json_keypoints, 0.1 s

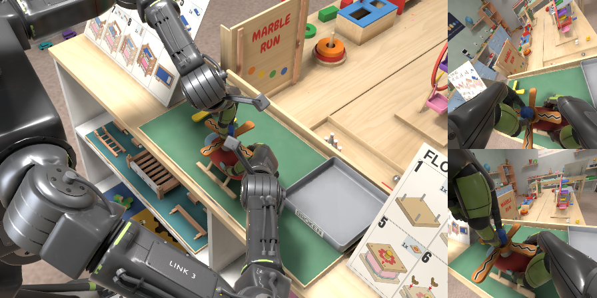R 450 -31 77, -19 71 -68, 96 28 2, 44, tips 15 18 124, 21 78 125, 4 77 126, -12 72 122, -27 73 109. L 444 3 157, -1 0 -100, -73 -68 1, 12, tips 14 -27 124, 15 -64 125, 6 -45 63, -10 -42 56, -22 -41 51. Base. Camera 18 -716 994, 34 59 -73, 87 -50 0
{"right": {"points": [472.9, -115.8, 158.4, 419.5, -39.8, 76.0, 480.7, -22.0, 77.4], "thumb": [15.4, 18.5, 124.3], "index": [21.3, 77.5, 125.5], "middle": [4.3, 77.0, 125.6], "ring": [-12.4, 71.8, 121.7], "little": [-27.4, 73.0, 109.3]}, "left": {"points": [444.7, 2.7, 277.2, 432.3, -8.5, 157.3, 455.8, 13.5, 157.1], "thumb": [13.8, -27.4, 124.4], "index": [15.1, -64.4, 124.7], "middle": [6.5, -44.9, 62.6], "ring": [-10.3, -42.2, 56.4], "little": [-21.6, -41.0, 51.2]}, "base": [0.0, 0.0, 0.000]}

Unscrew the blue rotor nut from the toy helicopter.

{"right": {"points": [471.2, -115.8, 152.8, 424.4, -38.5, 70.1, 471.2, -24.8, 70.9], "thumb": [12.4, 51.6, 114.3], "index": [19.9, 58.5, 121.7], "middle": [4.9, 64.9, 122.5], "ring": [-11.7, 67.3, 120.7], "little": [-27.3, 72.9, 109.3]}, "left": {"points": [445.3, 3.1, 276.3, 431.5, -5.1, 156.4, 457.4, 11.4, 156.2], "thumb": [13.8, -26.4, 124.4], "index": [15.1, -66.4, 124.7], "ring": [-10.6, -42.4, 56.2], "little": [-21.2, -41.0, 51.1]}}
